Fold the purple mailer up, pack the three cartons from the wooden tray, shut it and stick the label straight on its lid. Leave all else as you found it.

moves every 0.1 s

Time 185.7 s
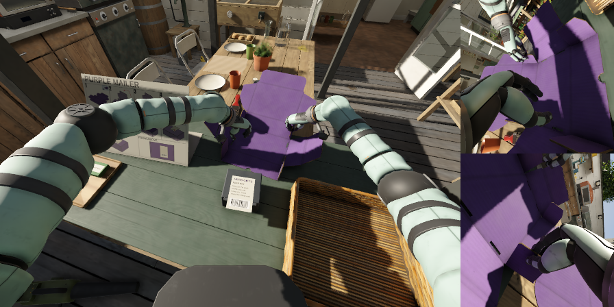C551 R564626384514593535408500538000t515533604i518543604m503543605e592583290 L508618365496598519405502469030t513482604i517439605m504439605e433556306 E500545

L484491493501518501500t500502500
Rt502526486 L485492493501519501500
L485492493502519500500
L486491493502518500500
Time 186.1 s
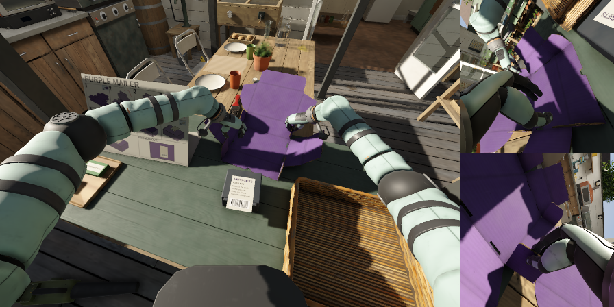C551 R564626384514593535408500538000t515534604i518543604m503543605e592583290 L501615363501598521400502497033t513483604i518438605m504437605e426559305 E500545

L486492493501518501500
L487493493501518501500
L487495494501518500500
L488499494501516500500
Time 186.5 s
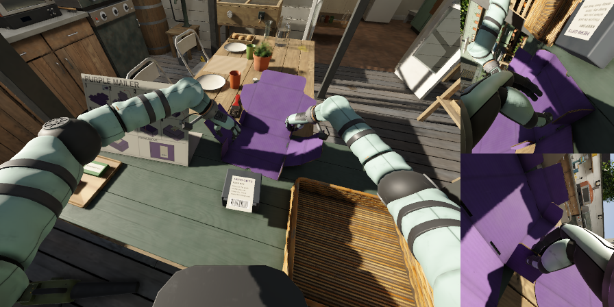C551 R564626384514593535408500538000t515534604i518543604m503543605e592583290 L496612360507597522403501524033t513484604i518438605m504437605e424561304 E500545

L489505494501513500500e501504499
L492516496501507501500
L496523498
Rt501525487m501487492 L499516499
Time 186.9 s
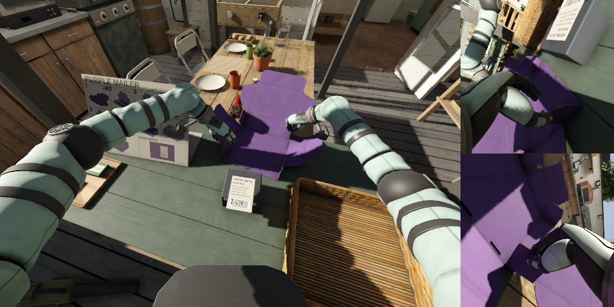C551 R564626384514593535408500538000t515534604i518543604m503543605e592584290 L493619359509597523407500536033t513484604i518438605m504437605e424565303 E500545

L500505499
hold
hold
L500508502500501500500t500496500i500504500m500504500
